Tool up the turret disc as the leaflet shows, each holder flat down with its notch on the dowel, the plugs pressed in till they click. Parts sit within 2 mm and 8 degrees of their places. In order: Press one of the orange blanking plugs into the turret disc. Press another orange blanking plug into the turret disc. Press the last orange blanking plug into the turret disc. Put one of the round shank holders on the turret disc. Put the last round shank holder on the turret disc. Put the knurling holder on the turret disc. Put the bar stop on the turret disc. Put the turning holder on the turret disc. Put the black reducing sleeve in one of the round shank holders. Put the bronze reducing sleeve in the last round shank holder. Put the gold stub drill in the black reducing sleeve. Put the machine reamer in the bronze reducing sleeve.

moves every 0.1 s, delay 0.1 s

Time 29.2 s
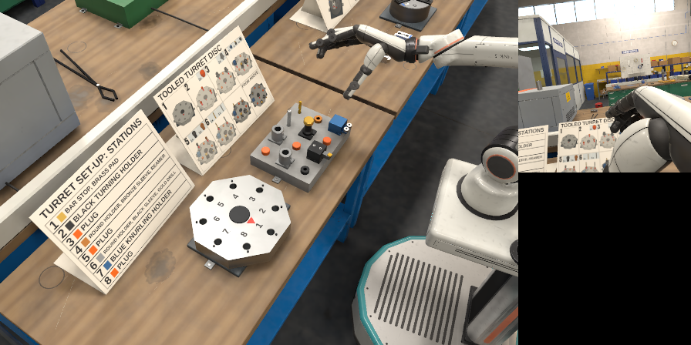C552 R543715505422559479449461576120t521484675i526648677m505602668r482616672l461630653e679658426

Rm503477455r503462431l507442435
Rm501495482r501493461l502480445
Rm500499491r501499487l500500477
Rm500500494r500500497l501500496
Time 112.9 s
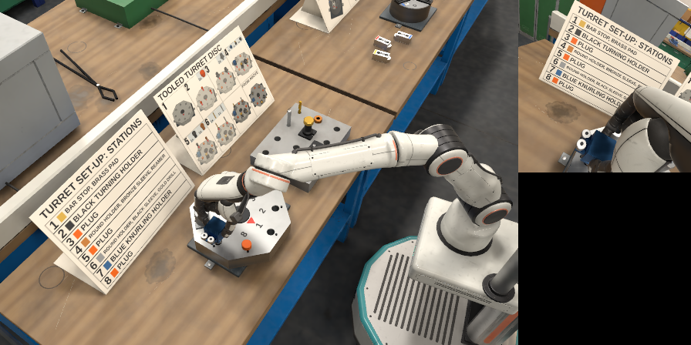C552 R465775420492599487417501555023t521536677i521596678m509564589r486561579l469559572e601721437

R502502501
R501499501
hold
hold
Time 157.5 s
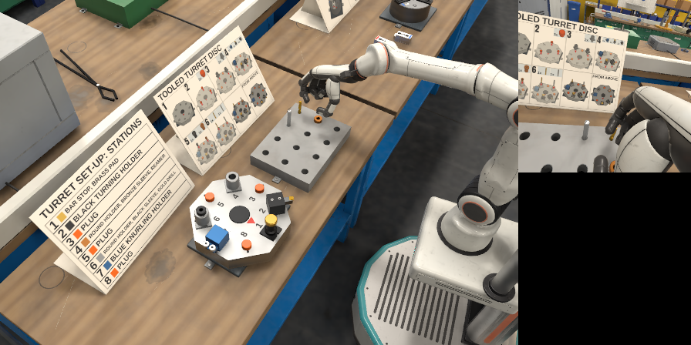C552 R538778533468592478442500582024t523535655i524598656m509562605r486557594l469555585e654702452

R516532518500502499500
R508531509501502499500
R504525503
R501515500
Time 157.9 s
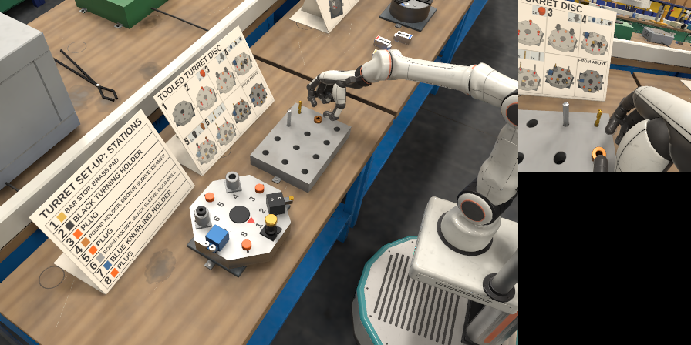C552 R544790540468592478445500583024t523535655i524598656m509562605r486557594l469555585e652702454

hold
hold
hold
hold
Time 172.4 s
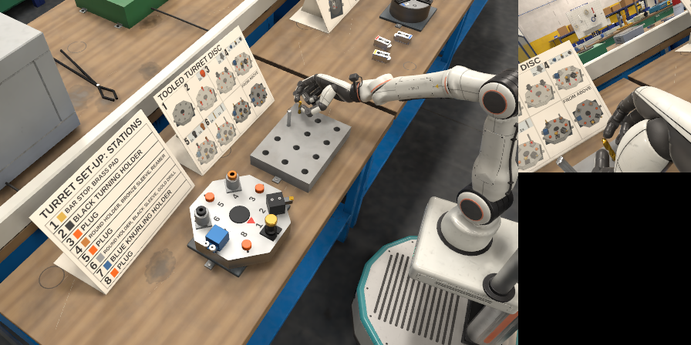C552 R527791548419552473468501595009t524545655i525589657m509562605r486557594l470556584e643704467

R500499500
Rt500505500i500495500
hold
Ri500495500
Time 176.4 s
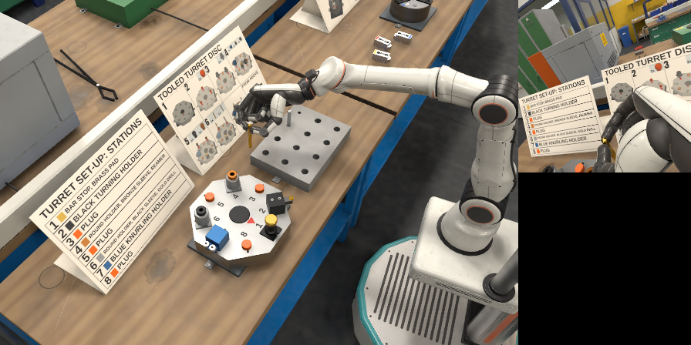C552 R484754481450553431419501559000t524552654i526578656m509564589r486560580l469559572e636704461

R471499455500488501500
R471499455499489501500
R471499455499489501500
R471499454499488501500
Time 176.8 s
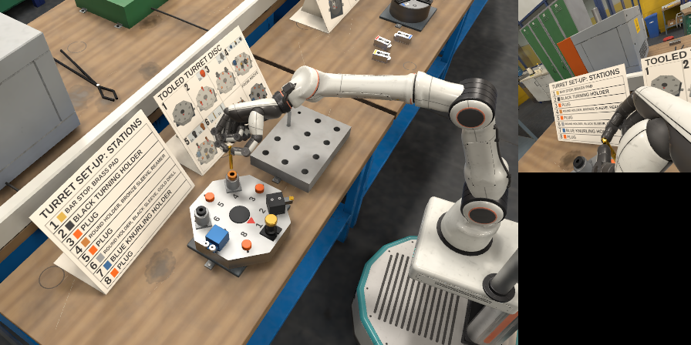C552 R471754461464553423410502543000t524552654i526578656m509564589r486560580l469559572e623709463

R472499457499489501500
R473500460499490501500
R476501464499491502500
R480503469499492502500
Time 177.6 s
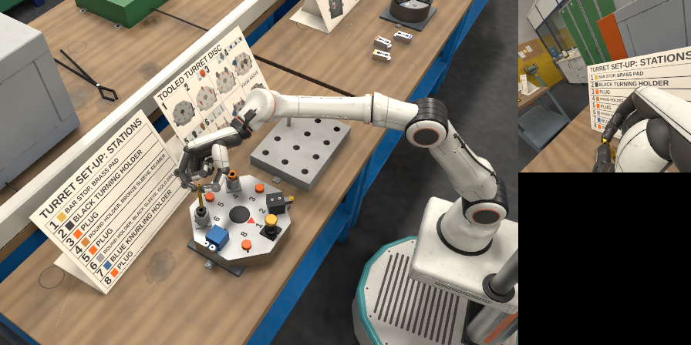C552 R454758434484553417402501519000t524552654i526578656m509564589r486560580l469559572e599723462

hold
hold
R501499501
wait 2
R502498502
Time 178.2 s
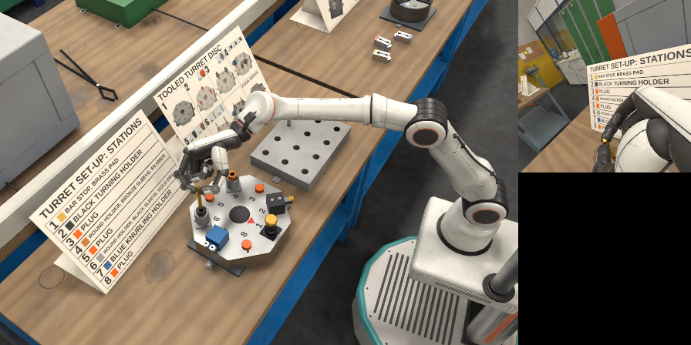C552 R454759433483552416402501520000t524552654i526578656m509564589r486560580l469559572e598723462

hold
hold
hold
R501501501499500499500
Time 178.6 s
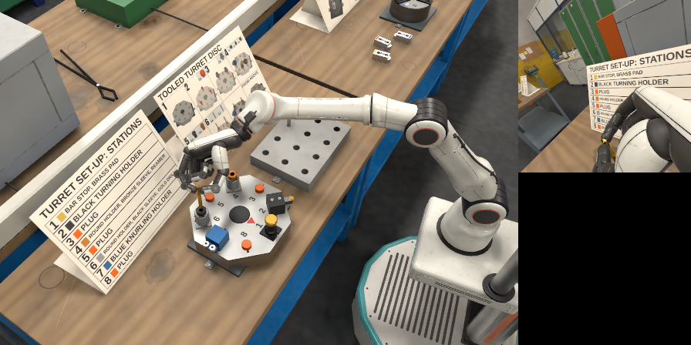C552 R454759434483552416402501520000t524552654i526578656m509564589r486560580l469559572e599723462

R500504501
R500505501
R501505500499500500500
R502505500
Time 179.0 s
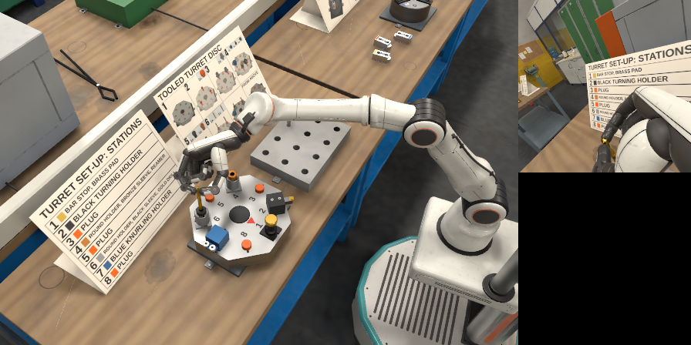C552 R453761434484552416402502520000t524552654i526578656m509564589r486560580l469559572e598724462

R501504501
R501501501
hold
R502499500
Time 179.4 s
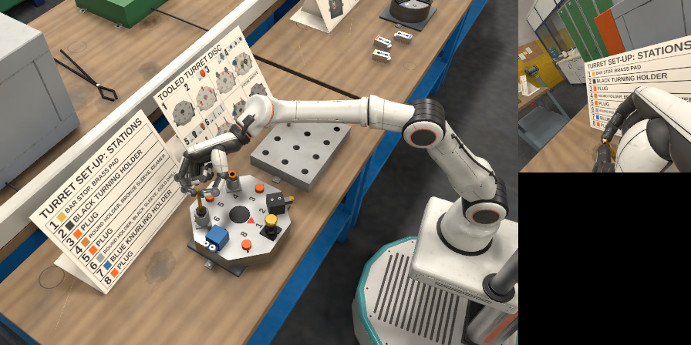C552 R453763434484551415402502520000t524552654i526578656m509564589r486560580l469559572e597724462

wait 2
R501503501
R501508501
R502512501
R502512500
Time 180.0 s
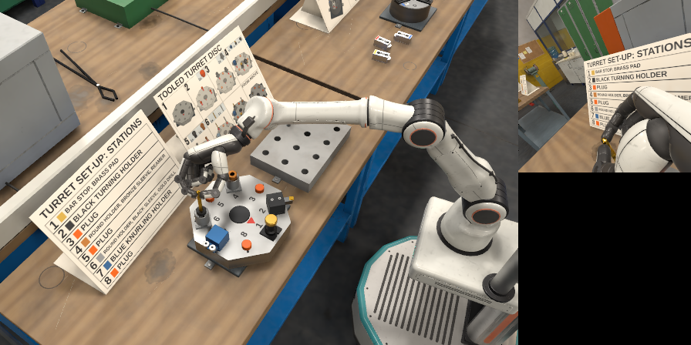C552 R453765434484551416402502520000t524552654i526578656m509564589r486560580l469559572e597725462

R501512500
R501512500
R502508501
R502506501
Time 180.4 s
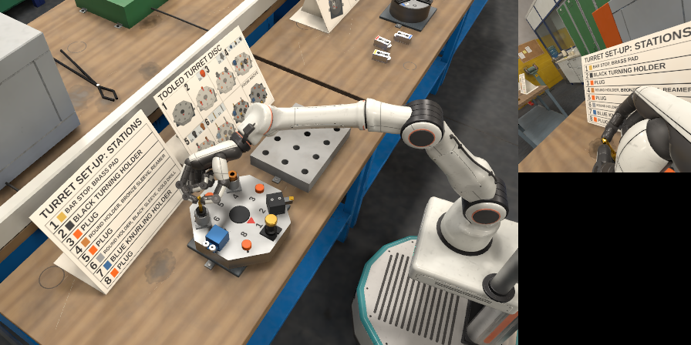C552 R453771434484551416402502520000t524552654i526578656m509564589r486560580l469559572e597725462

R501504501
R501502500
hold
hold
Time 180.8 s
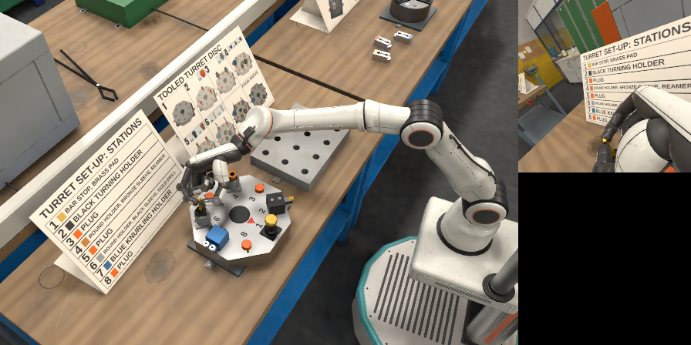C552 R453773434484551415402502520000t524552654i526578656m509564589r486560580l469559572e596725462

hold
Rt501504498i501496498
Rt499500500i500499500
Rt500499500i500501500
Rt500498500i500502500
Rt500498500i500502500
Rt500497500i500503500
Rt500493500i499509500m500498506r500499502l500498504
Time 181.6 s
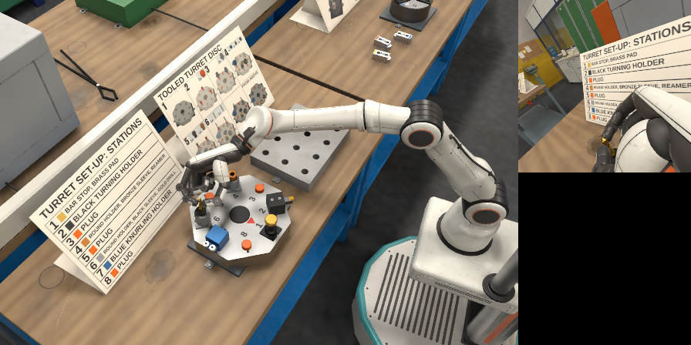C552 R453773434484551416402502520001t524550654i526580656m509564589r486560580l469559572e596725462

Rt500495501m500497510r500497509l500498505
Rm500497511r500498508l501498508
Rm499500508r500499504l501499506
Rm499501506r500500503l500500504
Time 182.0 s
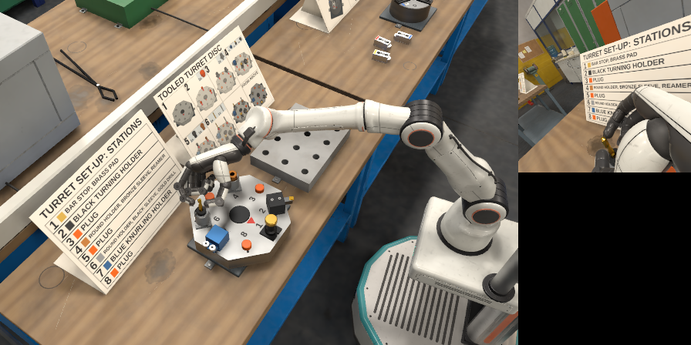C552 R453773434484551416402502520010t524544655i525589656m509561599r486558587l469557578e596725462

Rm500500503r500500503l500500502
Rm500500502l500500502
Rr500500503l501500502
Rm500500501r500500503
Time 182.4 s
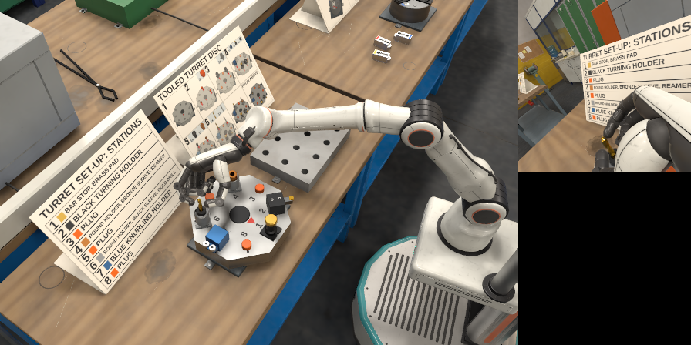C552 R453773434484551416402502520010t524544655i525590657m509561604r486558591l469556583e596725462

Rl501499501
Rl500499501
Rl500499501
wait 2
R502486501t500499500i499500500
R503475504
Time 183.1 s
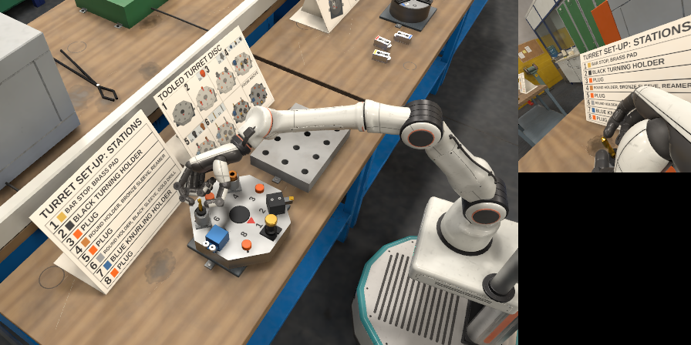C552 R453773434484551416402502520010t524544655i525590657m509561605r486558594l469555585e596725462

R512475516501504500500
R521484530501508500500
R528490540500510500500
R530496543501510500500
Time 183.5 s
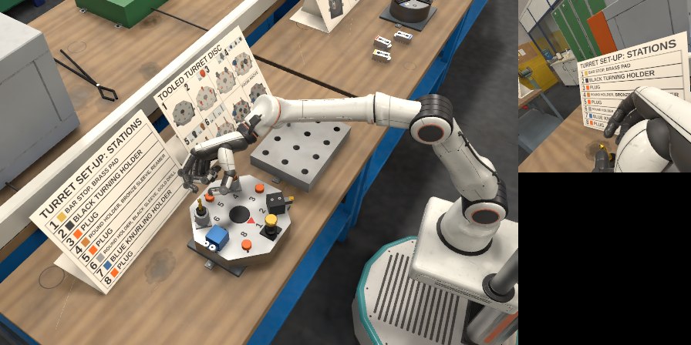C552 R458765440479552417403502526011t524543655i525590657m509561605r486558594l470555585e604720463

R531500545501511500500
R531500545501512500500
R531500546501511499500
R530499544501511499500
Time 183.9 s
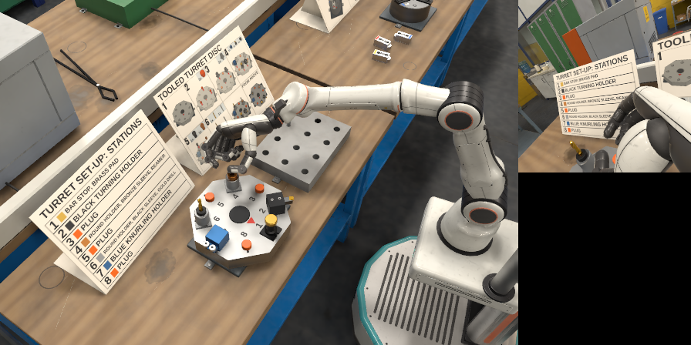C552 R470764460464552422410501543011t524543655i525590657m509561605r486558594l470555585e619711463

R531500545501511499500
R531500544501511499500
R531500545501511499500
R530499544501511499500
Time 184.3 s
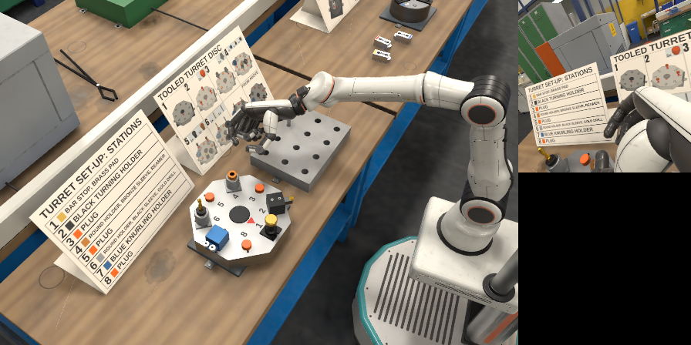C552 R483764480451552430419501558011t524543655i525590657m509561605r486558594l470555585e631706462

R530500544501512499500
R531500545501512499500
R530500544501511499500
R531500545501512499500
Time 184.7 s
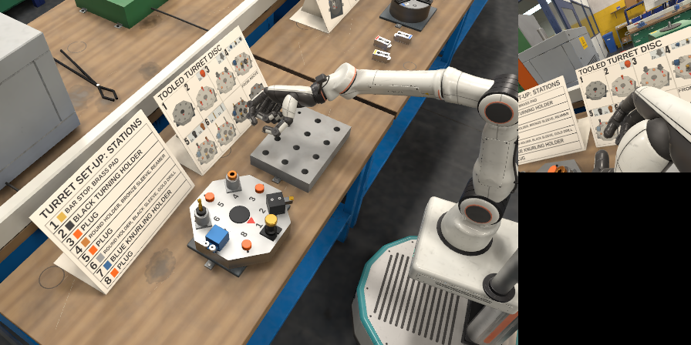C552 R495764499440553440430501572011t524543655i525590657m509561605r486558594l470555585e641703460

R530500544501512499500
R529501543501512499500
R528508542501511499500
R526515539501510499500
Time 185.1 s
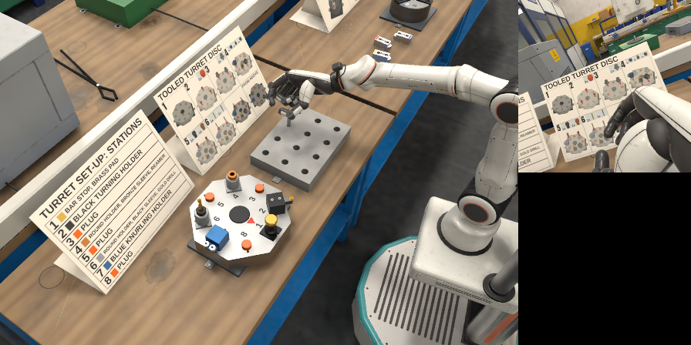C552 R508764519431554453444501583011t524543655i525590657m509561605r486558594l470555585e647702458

R520524530501508499500
R513530519501506500500
R507531510
R503526505500502499500
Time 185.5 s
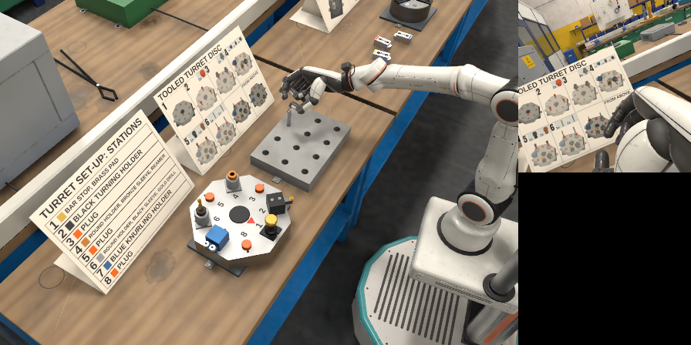C552 R516773532426555462455500589011t524543655i525590657m509561605r486558594l470555585e647703459

R501514501
hold
hold
hold
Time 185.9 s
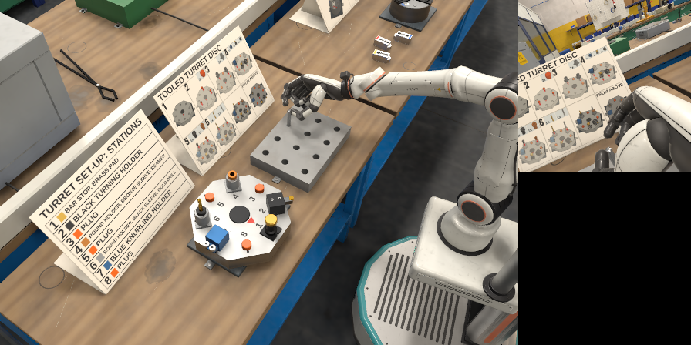C552 R517781534425555463456501590011t524543655i525590657m509561605r486558594l470555585e645703462

hold
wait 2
R500500499
hold
hold
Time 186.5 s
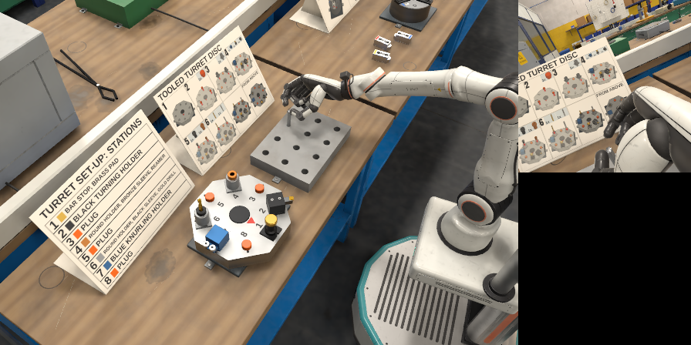C552 R517781533425555463456501590011t524543655i525590657m509561605r486558594l470555585e645703461

hold
R501506499
R501513499500500501500
R501517499
R501517499
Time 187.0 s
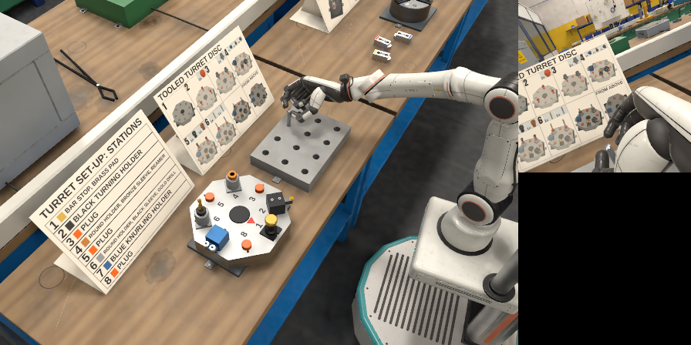C552 R517784533425555463456500590011t524543655i525590657m509561605r486558594l470555585e644703462

R501514499
R501511499
hold
R501501500
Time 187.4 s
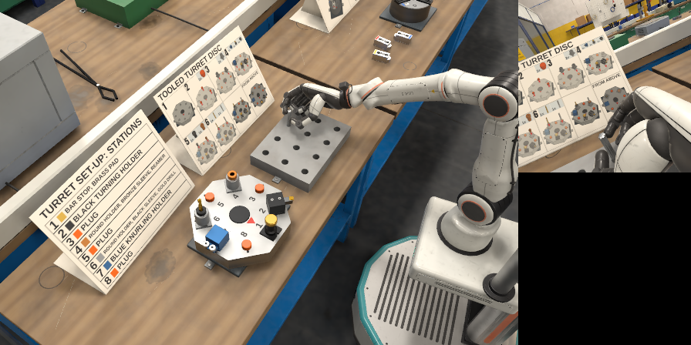C552 R517790533425555463456500590011t524543655i525590657m509561605r486558594l470555585e642704465

hold
Rt500503500i500497500
Rt500505500i501495500
Rt500505500i501495500
Ri501495500
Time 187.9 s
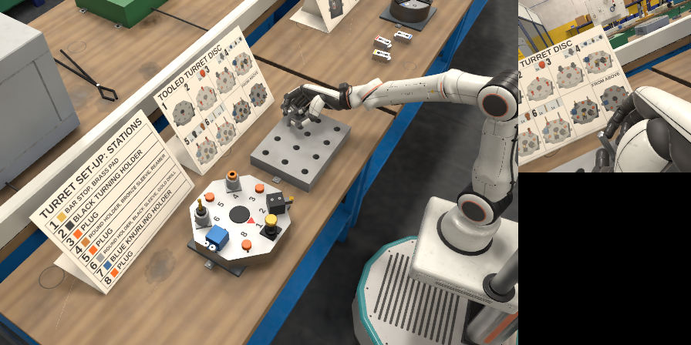C552 R517791533425555463456500590006t524547655i525587657m509561605r486558594l470555585e642704465

Rt500502500i500495500
Rt500503500i500495500
Rt500503500i500495500
Rt500504500i501494500
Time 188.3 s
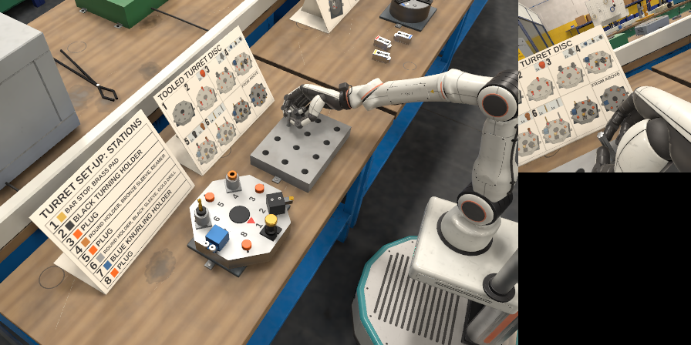C552 R517791533425555463456500590000t524550655i526581657m509561605r486558594l470555585e642704465

Rt500501498i500498498
Rt501504497i501495496m500501497r500500497l501501497
Rt501508496i501492495m500500495r500500496l501501496
Rt501508496r500500496
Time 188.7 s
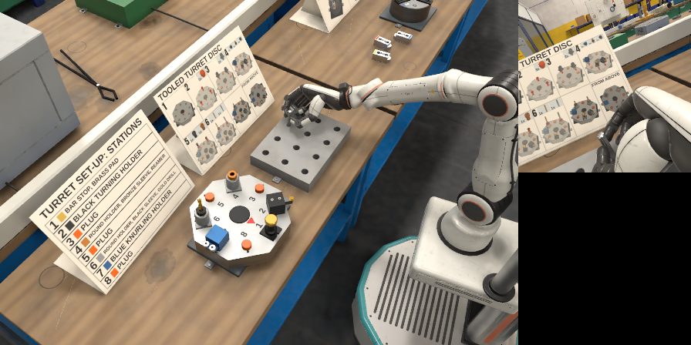C552 R517791533425555463456500590000t524551654i526579656m509562603r486558592l470556583e642704465

Rt501509496i501492496m500500495r500500496l501501496
Rm500500496r500500496
Rt501508497m500500496r500500496l501501497
Rm500500496r500501496l500501497
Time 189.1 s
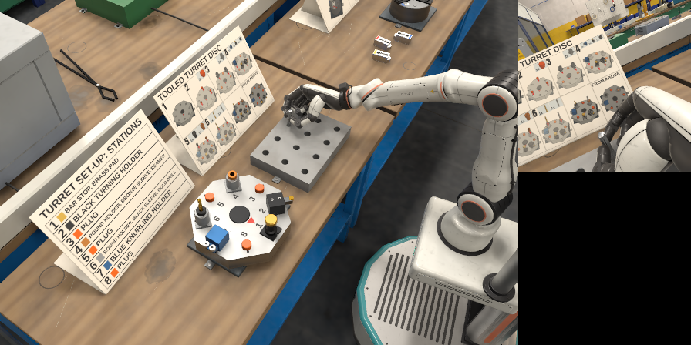C552 R517791533425555463456500590000t524552654i526579656m509562597r486557587l470557578e642704465

hold
R501498500m500500496r499501496l500501497
R501493500m500501496r499501496l500501497
R501486500
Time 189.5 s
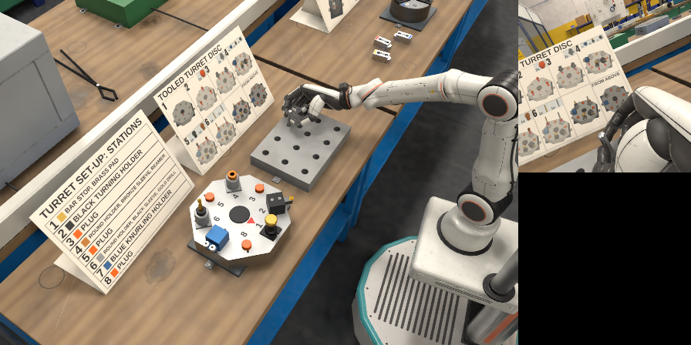C552 R517790533425555463456500590000t524551654i526579656m509562592r486558582l470558575e642704465

R501481500
R500479500m500501498r500502499l500501499
R500474499
R500471499
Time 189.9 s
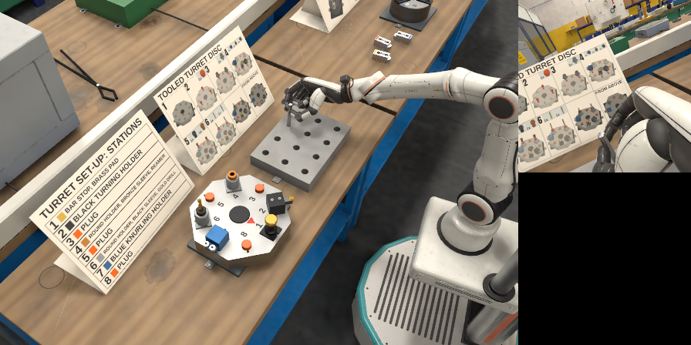C552 R517782533425555463456500590000t524551654i526579656m509563589r486560580l469560573e644703462

R499463497501499500500
R496457493501498500500
R492454486500497500500
R488458480500495500500
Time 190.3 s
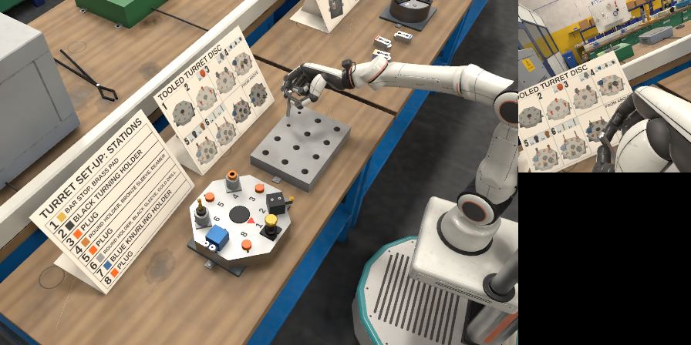C552 R515766531425555462455500589000t524551654i526579656m509564589r486560580l469560572e649702457

R481467471500493500500
R477480464500491500500
R474491459500490500500
R473497458500490501500
